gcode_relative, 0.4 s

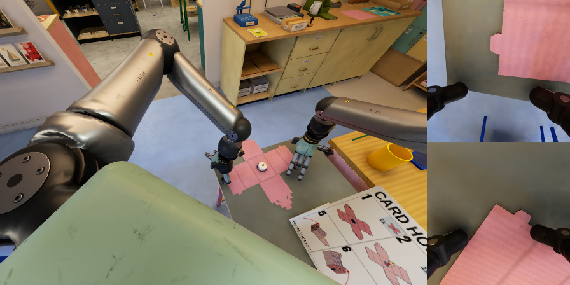R 597 -152 12, -11 -6 -99, -99 -3 11, 57, tips 0 -38 135, 23 103 129, 0 37 137, -23 100 132. L 368 142 12, -3 12 -99, -61 -79 -8, 57, tips 0 38 135, 23 -99 132, 0 -37 137, -23 -102 129. Base. Camera 118 34 649, 49 27 -83, 48 -88 0

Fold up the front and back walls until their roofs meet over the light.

T1 G91 G1 X-6.1 Y6.6 Z0.7 A0.0 B0.0 C0.0 S58.7
T1 M100 (thumb) 0.0 -0.9 0.6
T2 G91 G1 X8.1 Y-4.4 Z-0.3 A0.0 B0.0 C0.0 S57.8
